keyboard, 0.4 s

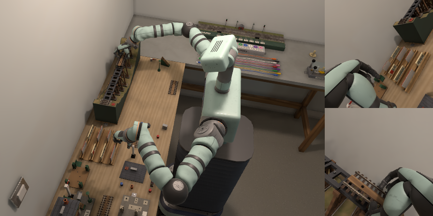R -168 1212 1401, -5 97 -24, -99 -1 17, 19, tips 14 17 91, 14 60 92, 6 37 53. L -109 1162 752, 0 100 0, 91 0 -42, 39, tips 13 -4 104, 13 -74 105, 5 -36 62. Base. Camera 1394, 5 76 64, 100 -7 0

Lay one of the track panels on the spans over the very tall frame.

R> f7 s1 x15
